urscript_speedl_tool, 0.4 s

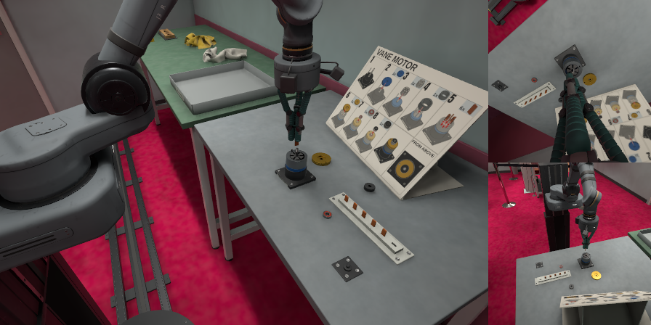R 113 388 624, 4 100 0, -58 3 81, 4. Base. Camera 535, -3 60 80, 100 5 0

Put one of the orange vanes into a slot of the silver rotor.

speedl(in_tool([0.002, 0.038, 0.061, 0.02, 0.00, 0.37]), a=5)
rq_move(254)
set_base([0.000, 0.000, 0.000])
